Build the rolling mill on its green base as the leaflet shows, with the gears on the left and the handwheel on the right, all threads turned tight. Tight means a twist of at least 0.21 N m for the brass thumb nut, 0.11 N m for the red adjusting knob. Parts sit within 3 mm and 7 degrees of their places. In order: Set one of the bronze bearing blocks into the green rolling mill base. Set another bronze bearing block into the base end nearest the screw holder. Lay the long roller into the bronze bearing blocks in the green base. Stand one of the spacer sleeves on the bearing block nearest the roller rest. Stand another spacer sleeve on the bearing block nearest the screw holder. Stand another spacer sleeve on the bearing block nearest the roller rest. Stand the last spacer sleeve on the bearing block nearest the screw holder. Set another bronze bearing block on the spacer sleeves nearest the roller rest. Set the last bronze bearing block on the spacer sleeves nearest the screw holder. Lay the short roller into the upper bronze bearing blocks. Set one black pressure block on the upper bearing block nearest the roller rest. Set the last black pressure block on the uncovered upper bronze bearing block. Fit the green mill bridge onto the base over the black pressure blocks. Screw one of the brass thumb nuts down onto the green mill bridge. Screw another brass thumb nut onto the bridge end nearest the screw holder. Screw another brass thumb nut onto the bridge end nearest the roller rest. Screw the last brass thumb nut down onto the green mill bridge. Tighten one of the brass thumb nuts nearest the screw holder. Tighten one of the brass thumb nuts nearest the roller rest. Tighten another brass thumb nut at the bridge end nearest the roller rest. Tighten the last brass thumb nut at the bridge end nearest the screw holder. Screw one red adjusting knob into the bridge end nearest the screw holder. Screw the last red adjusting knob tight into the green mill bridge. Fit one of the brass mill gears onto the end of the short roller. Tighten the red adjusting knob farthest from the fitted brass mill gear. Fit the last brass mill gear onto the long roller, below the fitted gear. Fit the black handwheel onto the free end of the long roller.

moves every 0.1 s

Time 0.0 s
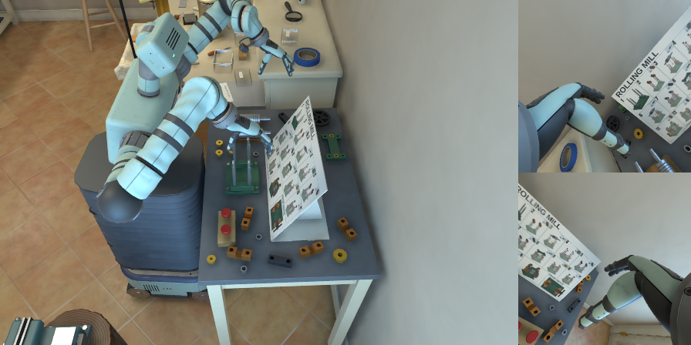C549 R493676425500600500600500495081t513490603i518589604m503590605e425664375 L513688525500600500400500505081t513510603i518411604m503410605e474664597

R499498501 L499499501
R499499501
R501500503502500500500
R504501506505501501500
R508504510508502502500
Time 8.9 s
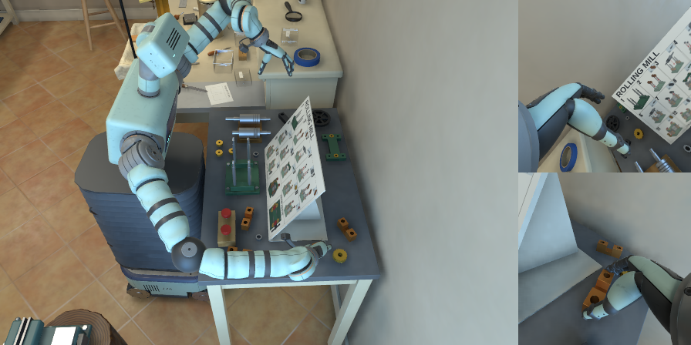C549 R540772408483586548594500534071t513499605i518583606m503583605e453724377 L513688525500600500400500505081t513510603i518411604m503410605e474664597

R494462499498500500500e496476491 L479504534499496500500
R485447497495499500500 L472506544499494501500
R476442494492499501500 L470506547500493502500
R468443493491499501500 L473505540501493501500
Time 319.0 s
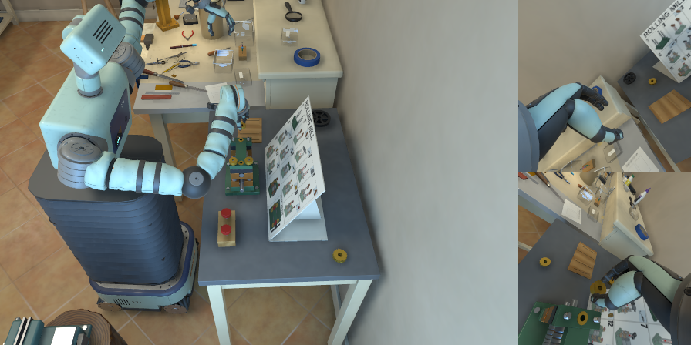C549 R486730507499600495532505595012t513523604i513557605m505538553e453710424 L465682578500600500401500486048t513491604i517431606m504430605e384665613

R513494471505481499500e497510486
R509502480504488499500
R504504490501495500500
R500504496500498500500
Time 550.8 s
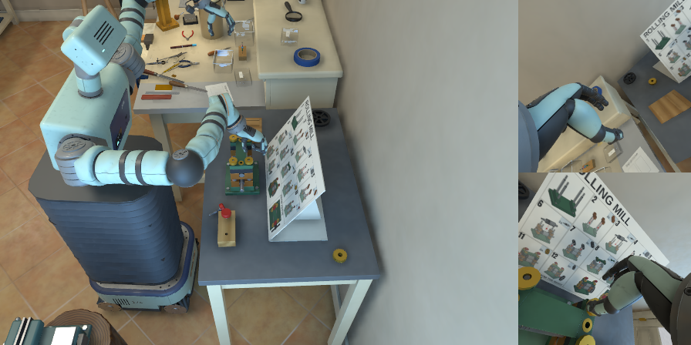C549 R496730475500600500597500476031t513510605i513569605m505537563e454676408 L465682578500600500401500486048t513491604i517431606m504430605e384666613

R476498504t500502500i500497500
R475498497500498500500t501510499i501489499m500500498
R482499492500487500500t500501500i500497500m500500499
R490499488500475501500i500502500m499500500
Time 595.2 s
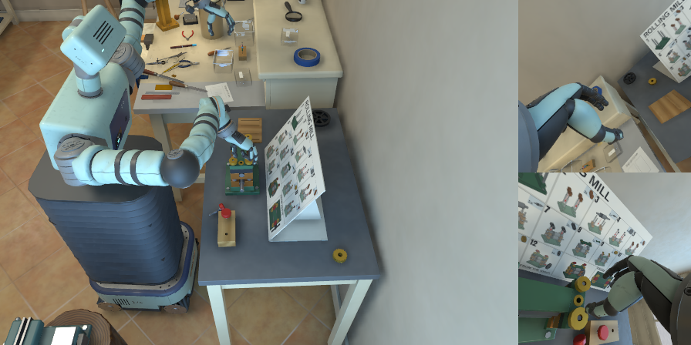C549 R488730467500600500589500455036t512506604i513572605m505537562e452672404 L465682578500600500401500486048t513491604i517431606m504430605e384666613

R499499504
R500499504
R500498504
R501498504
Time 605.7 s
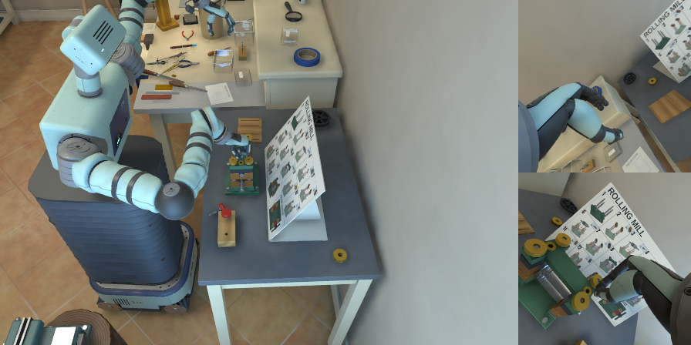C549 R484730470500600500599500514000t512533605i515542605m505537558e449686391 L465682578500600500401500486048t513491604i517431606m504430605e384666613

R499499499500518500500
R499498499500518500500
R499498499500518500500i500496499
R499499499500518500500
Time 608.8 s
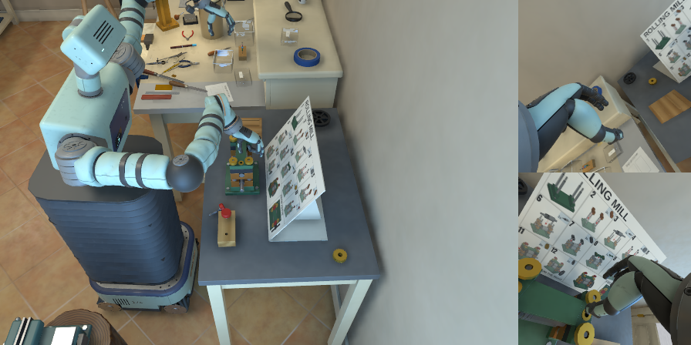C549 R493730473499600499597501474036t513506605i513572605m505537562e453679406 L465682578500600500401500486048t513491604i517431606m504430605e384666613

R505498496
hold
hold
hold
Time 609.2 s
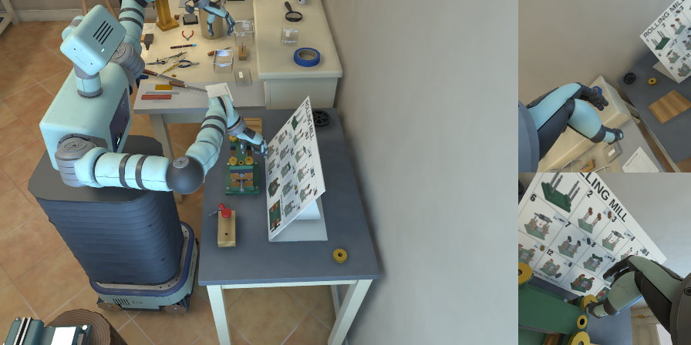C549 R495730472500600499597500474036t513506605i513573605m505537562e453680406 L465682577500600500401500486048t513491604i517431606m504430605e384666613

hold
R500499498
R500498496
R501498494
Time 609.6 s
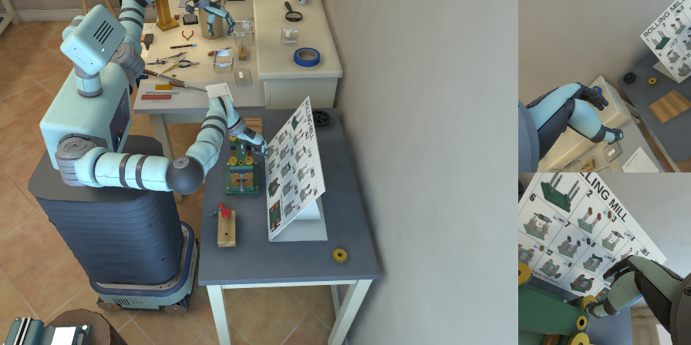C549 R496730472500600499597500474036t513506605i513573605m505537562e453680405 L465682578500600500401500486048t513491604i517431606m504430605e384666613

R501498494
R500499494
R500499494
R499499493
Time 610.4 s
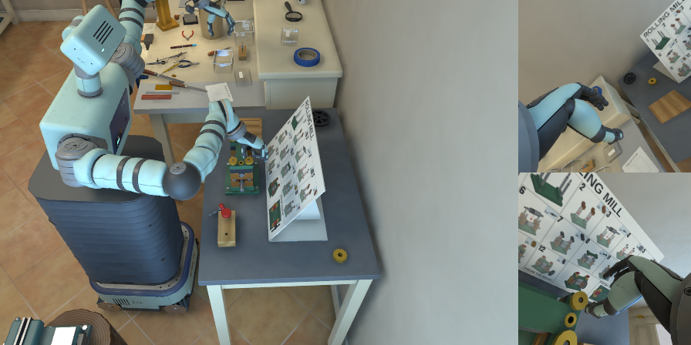C549 R496730467500600499597500475036t513506605i513573605m505537562e452680401 L465682578500600500401500486048t513491604i517431606m504430605e384666613

R495498495
R495498496
R495499497
R494499497
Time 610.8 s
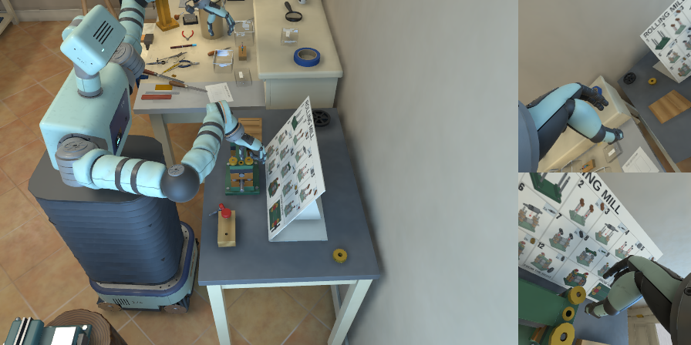C549 R494730465500600499597500475036t513506605i513573605m505537562e451680399 L465682578500600500401500486048t513491604i517431606m504430605e384666613

R493498497
R493498498
R493499499
R494499501
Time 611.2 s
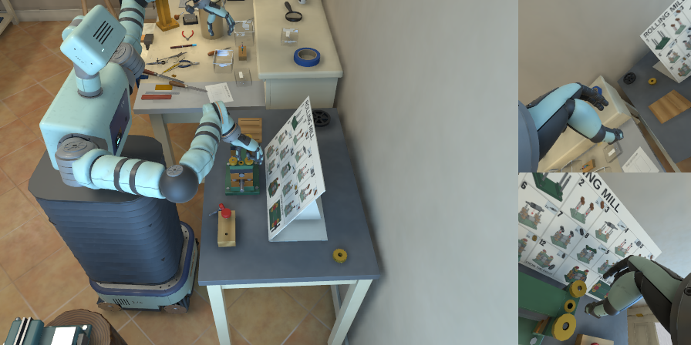C549 R492730465500600499597500474036t513506605i513573605m505537562e451679398 L465682578500600500401500486048t513491604i517431606m504430605e384666613

R494498502
R494498502
R494499502
R495499503
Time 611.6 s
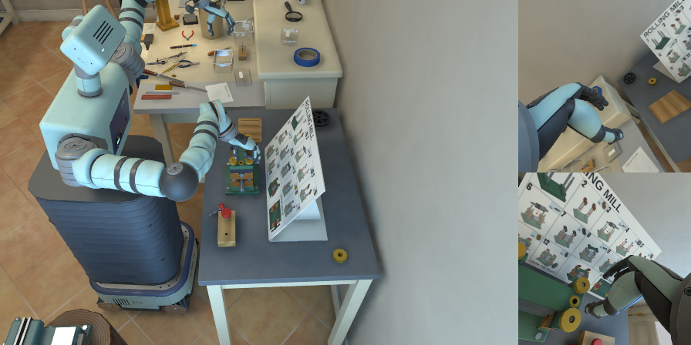C549 R490730466500600499597500474036t513506605i513573605m505537562e451678399 L465682578500600500401500486048t513491604i517431606m504430605e384666613

R496498504
R497498504
R497498504
R498499504
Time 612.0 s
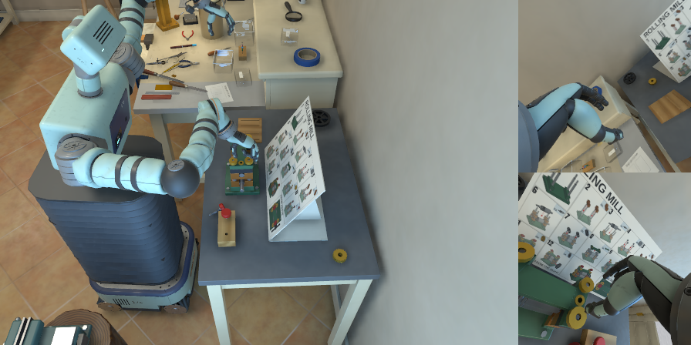C549 R488730468500600499597500474036t513506605i513573605m505537562e452677401 L465682578500600500401500486048t513491604i517431606m504430605e384666613

R499499504
R499499504
R500498504
R502498504e502505504
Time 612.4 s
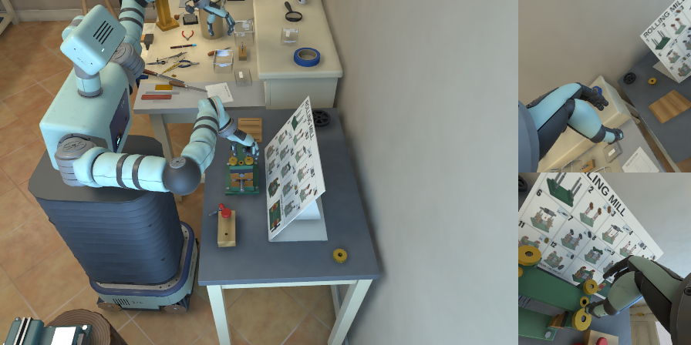C549 R489730471500600499597500474036t513506605i513573605m505537562e452677403 L465682578500600500401500486048t513491604i517431606m504430605e384666613

R502498504e502505504
R502499503e502504504
R503499503
R504499502
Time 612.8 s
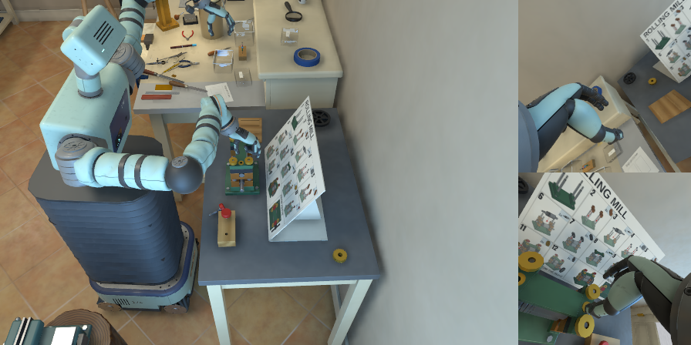C549 R490730472500600499597500474036t513506605i513573605m505537562e453679405 L465682578500600500401500486048t513491604i517431606m504430605e384666613

R504498501
R504498500
R504498499
R504499499
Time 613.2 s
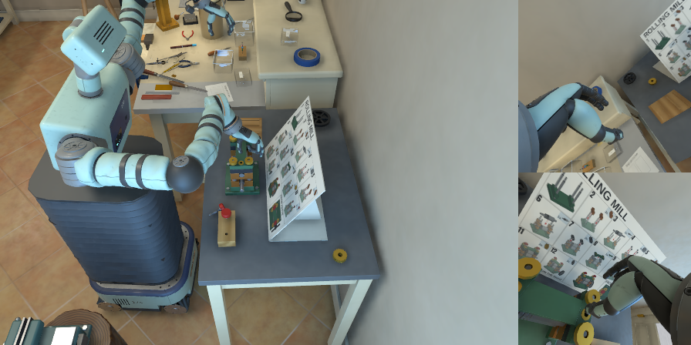C549 R492730473500600499597500474036t513506605i513573605m505537562e454679406 L465682578500600500401500486048t513491604i517431606m504430605e384666613

R504499498
R504498497
R504498496
R503498495
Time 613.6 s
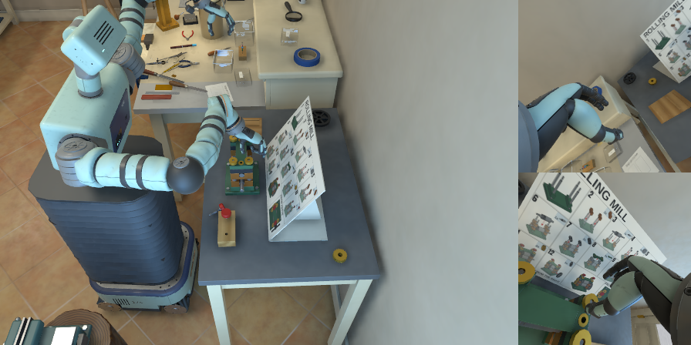C549 R495730472500600499597500475036t513506605i513573605m505537562e454680406 L465682578500600500401500486048t513491604i517431606m504430605e384666613

R502499495
R501499495
R501499494
R501498494
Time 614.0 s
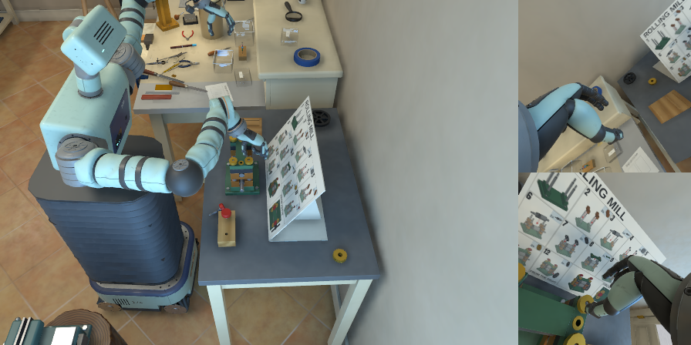C549 R496730470500600499597500475036t513506605i513573605m505537562e453681404 L465682578500600500401500486048t513491604i517431606m504430605e384666613

R500498494
R499499493
R498499493
R496498494
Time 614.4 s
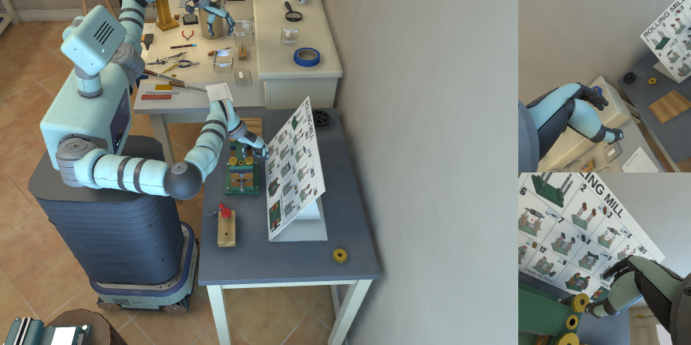C549 R497730468500600499597500474036t513506605i513573605m505537562e453681402 L465682578500600500401500486048t513491604i517431606m504430605e384666613

R496498495
R496498495
R495499495
R495499496
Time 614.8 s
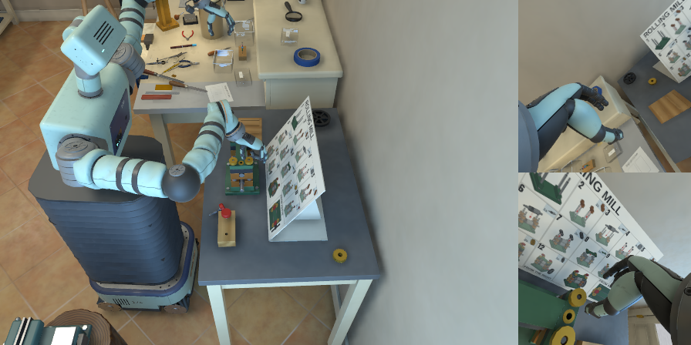C549 R495730466500600499597500475036t513506605i513573605m505537562e452680400 L465682578500600500401500486048t513491604i517431606m504430605e384666613

R494498496
R494498497
R494499498
R493499499
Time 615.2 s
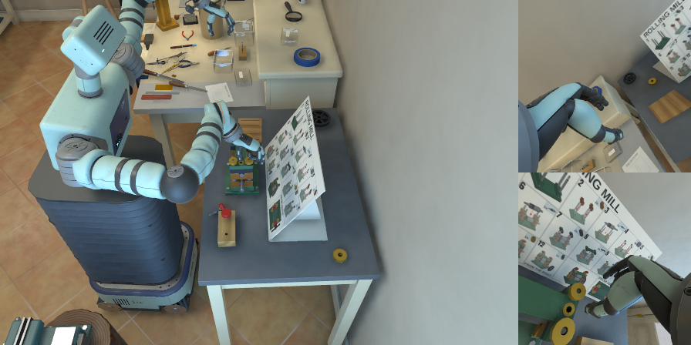C549 R493730465500600499597500475036t513506605i513573605m505537562e451680398 L465682578500600500401500486048t513491604i517431606m504430605e384666613

R493498500
R494498501
R494499501
R494499502
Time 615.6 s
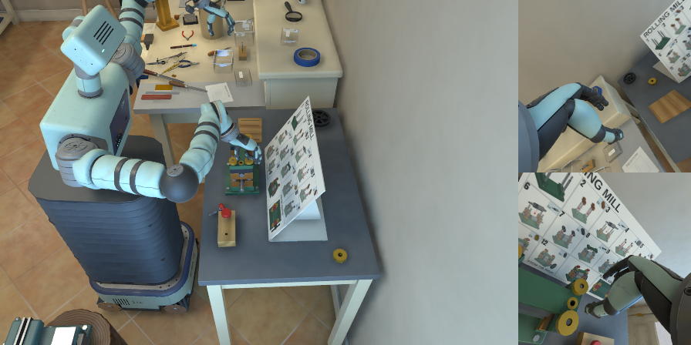C549 R490730466500600499597500475036t513506605i513573605m505537562e451679398 L465682578500600500401500486048t513491604i517431606m504430605e384666613

R495498503
R495498503
R496498503
R497498504
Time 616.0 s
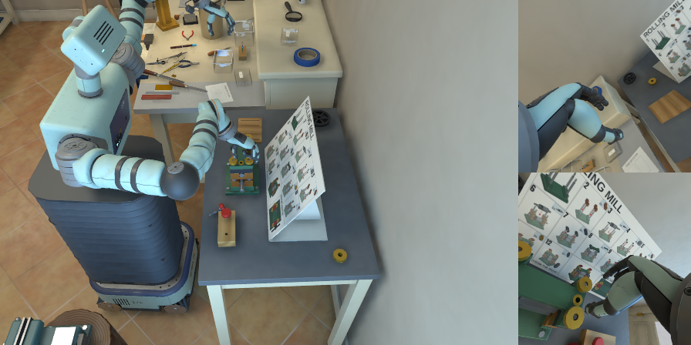C549 R489730467500600499597500475036t513506605i513573605m505537562e452678400 L465682578500600500401500486048t513491604i517431606m504430605e384666613

R498499505
R498499505
R498499504
R500499504
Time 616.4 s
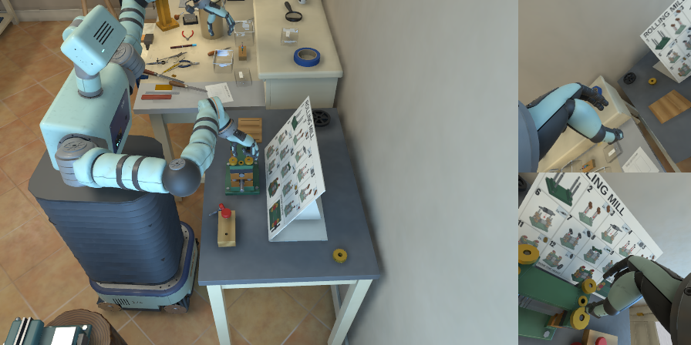C549 R488730470500600499597500475036t513506605i513573605m505537562e452678402 L465682578500600500401500486048t513491604i517431606m504430605e384666613

R501498504
R501498504
R502499504
R503499503
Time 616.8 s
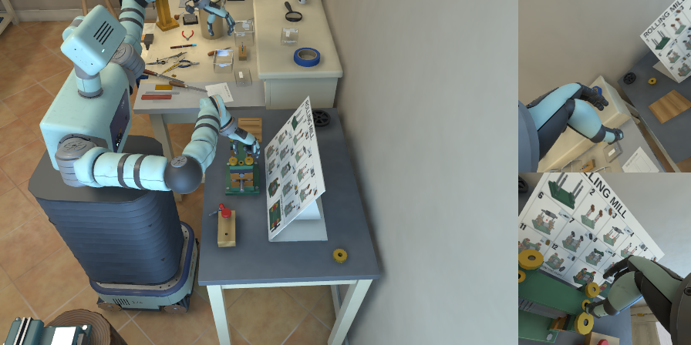C549 R490730472500600499597500474036t513506605i513573605m505537562e453678405 L465682578500600500401500486048t513491604i517431606m504430605e384666613

R504498502
R504498501
R503499500
R504499500
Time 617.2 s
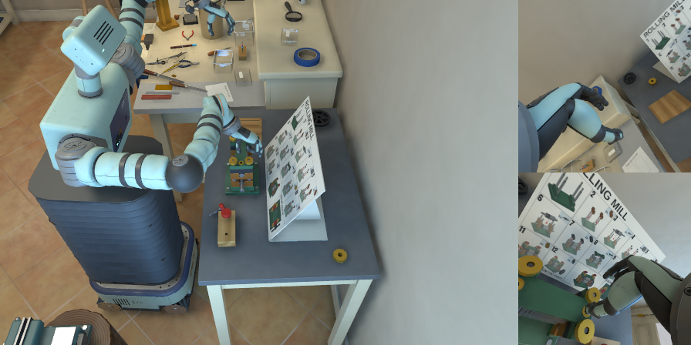C549 R492730473500600499597500474036t513506605i513573605m505537562e453679406 L465682578500600500401500486048t513491604i517431606m504430605e384666613

R505498499
R504498498
R504499497
R504499497
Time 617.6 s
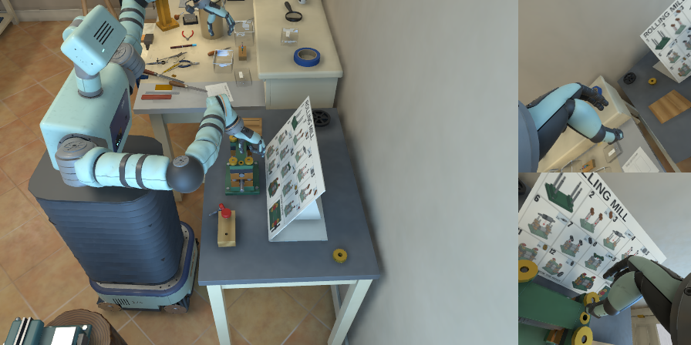C549 R494730473500600499597500474036t513506605i513573605m505537562e454679406 L465682578500600500401500486048t513491604i517431606m504430605e384666613

R503498497
R501498497
hold
hold
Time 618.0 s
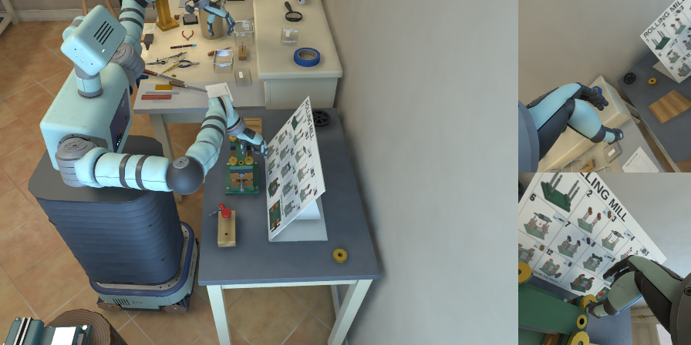C549 R495730472500600499597500474036t513506605i513573605m505537562e453680405 L465682578500600500401500486048t513491604i517431606m504430605e384666613

R503498503t500503500i500498500
R504498507t500506500i500496500
R494499509i500496500
R482499509t500500499i500499500
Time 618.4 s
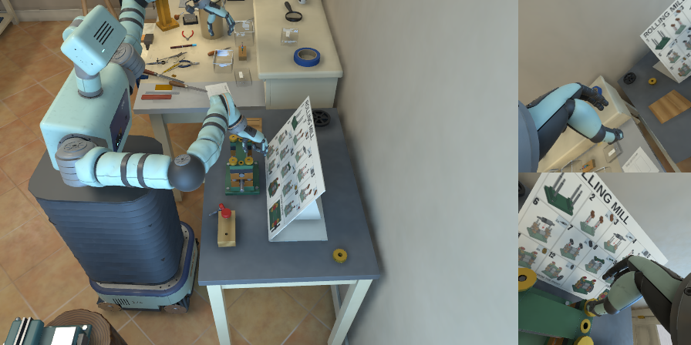C549 R496730474500600499597500474031t513510605i513570605m505537562e454680408 L465682578500600500401500486048t513491604i517431606m504430605e384666613

R476498504t500506500i500494500
R476498497500498500500t500501500i500498500e498499493
R483499491500487500500t500507500i500493499
R490499487500476500500t500499500i500501500
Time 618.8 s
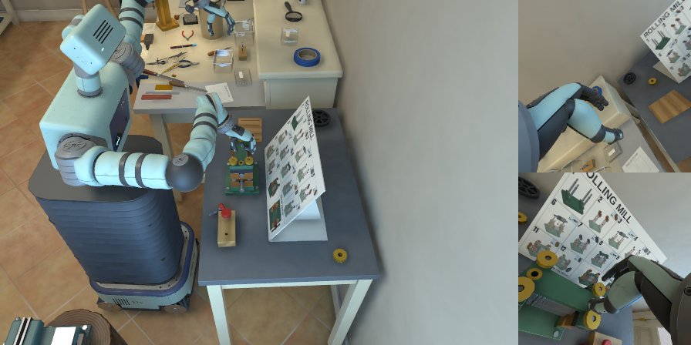C549 R487730475500600499599500483025t513514604i513565605m505537562e453680404 L465682578500600500401500486048t513491604i517431606m504430605e384665613

R492500485501471501500
R493500486501470501500
R495499492500470500500i500501500
R498499497500472500500
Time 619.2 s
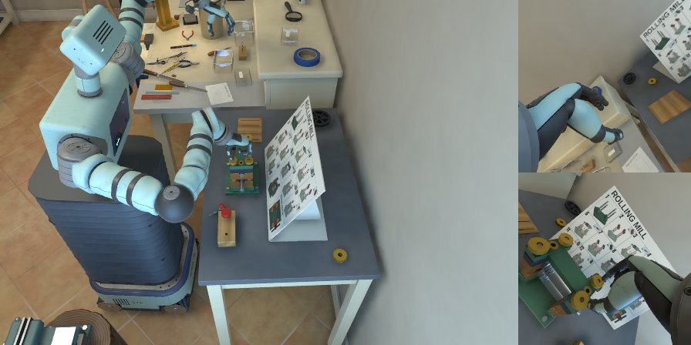C549 R484730470500600500597500523027t513513604i513567605m505537562e448688389 L465682577500600500401500486048t513491604i517431606m504430605e384666613

R499499499500483500500
hold
R499498500500499500500
hold
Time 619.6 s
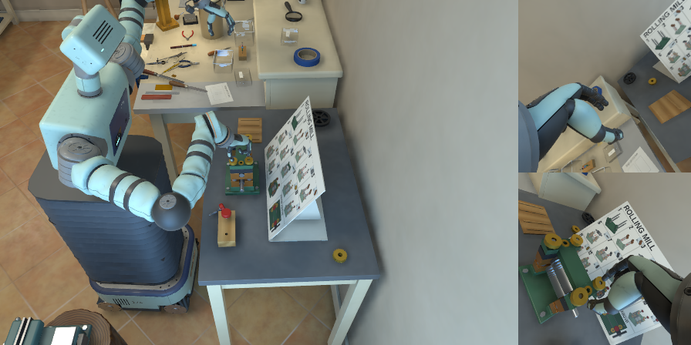C549 R484730470500600500591500542027t513512604i513567605m505537562e446691387 L465682578500600500401500486048t513491604i517431606m504430605e384666613

hold
Rt500503500i500497500
Rt500505500i500495500
R499499499t500505500i500495500
Rt500504500i500495500
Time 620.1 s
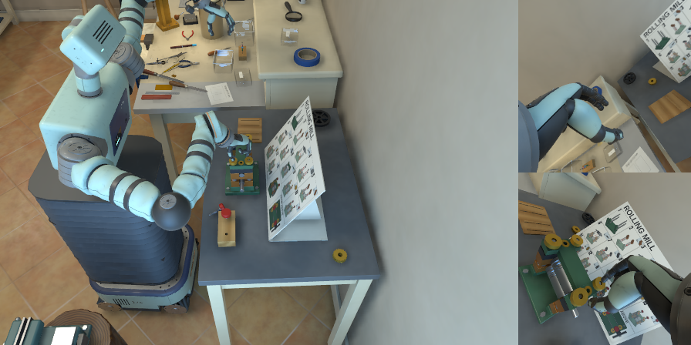C549 R484730470500600500590500543022t513515604i513563605m505537562e446691387 L465682578500600500401500486048t513491604i517431606m504430605e384666613

Rt500504500i500495500
Rt500504500i500495500
Rt500504500i500494500
Rt500504500i500494500
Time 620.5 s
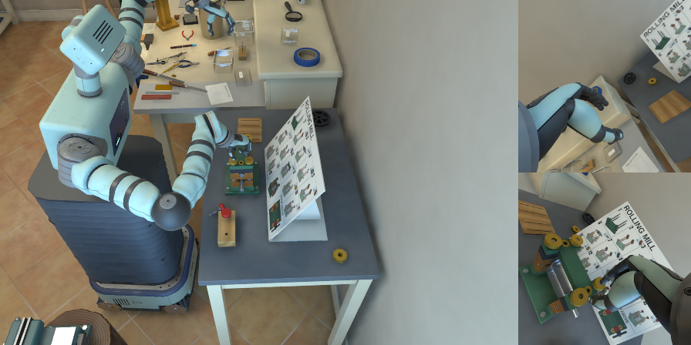C549 R484730470500600500590500543014t513520604i513557606m505537562e446691387 L465682578500600500401500486048t513491604i517431606m504430605e384666613

Rt500504500i500494500
Rt500504500i501494500
Rt500504500i501494500
Rt500505500i501494500
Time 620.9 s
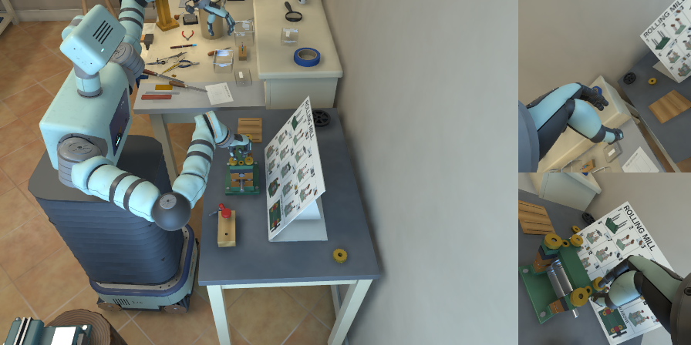C549 R484730470500600500590500543006t513525605i514549606m505537562e446691387 L465682578500600500401500486048t513491604i517431606m504430605e384666613

Rt499505500i500494500
Rt499505500i500494499
Rt500505500
Rt500505500
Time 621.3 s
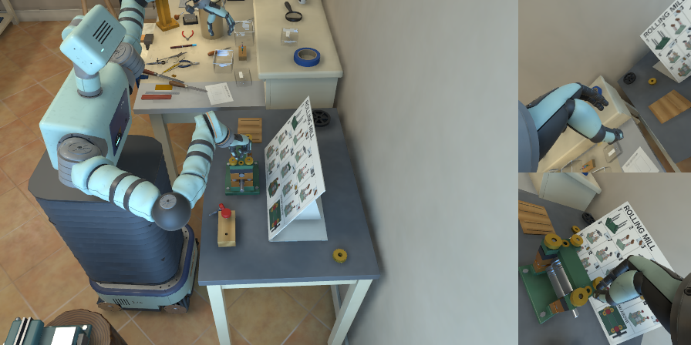C549 R484730470500600500590500543000t512530605i514543605m505537562e446691387 L465682578500600500401500486048t513491604i517431606m504430605e384666613

Rt500505500
Ri500501500
Rt501507497i501493497m500500499
Rt501505498i501494498m500500497
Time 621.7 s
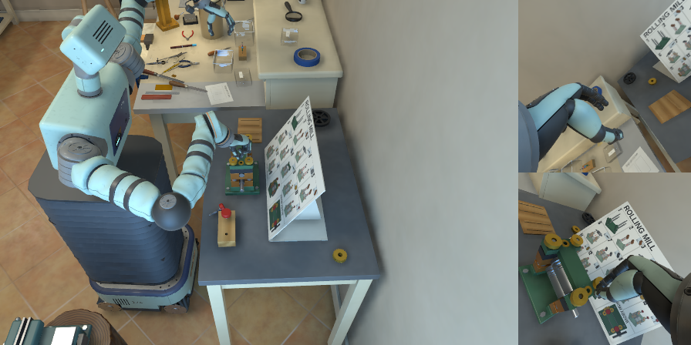C549 R484730470500600500590500543000t512534605i514543605m505537562e446691387 L465682578500600500401500486048t513491604i517431606m504430605e384666613

Rt501505498i501494498
R499499499500501500500t501504499i501495499m500500497
R499499499500508500500m500500498
R499498499500515499500i501496499m500500498
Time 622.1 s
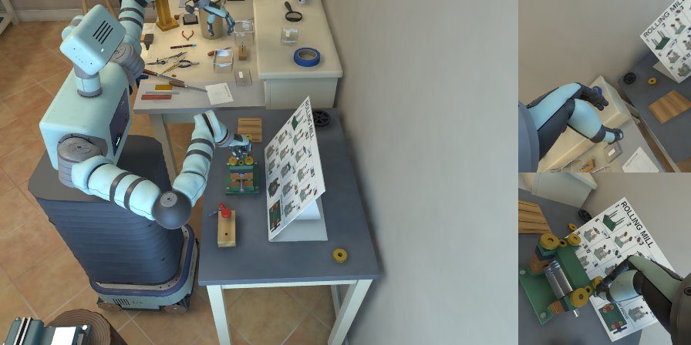C549 R484730470500600500594500535000t513533605i514542605m505537558e447690387 L465682577500600500401500486048t513491604i517431606m504430605e384666613

R498498499500517499500
R498498499500518500500
R499498499500518500500t500504498
R499499499500518500500
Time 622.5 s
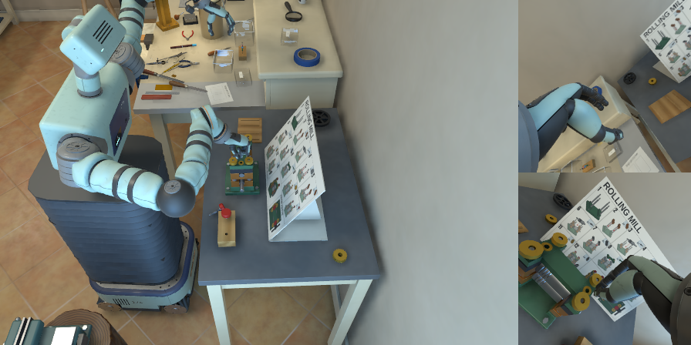C549 R484730470500600500600500508000t513533604i515542605m505537557e449685392 L465682578500600500401500486048t513491604i517431606m504430605e384666613

R499499499500518500500
R499498499500518500500
R499498499500518500500
R499498499500517500500
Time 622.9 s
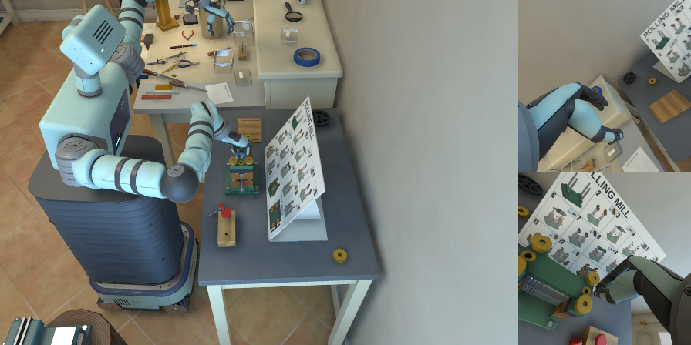C549 R484730469500600500598500480000t512533604i515542605m505537557e451680399 L465682578500600500401500486048t513491604i517431606m504430605e384666613

R499498499500510499500
hold
hold
R499499499500500500500t500504499i500498499
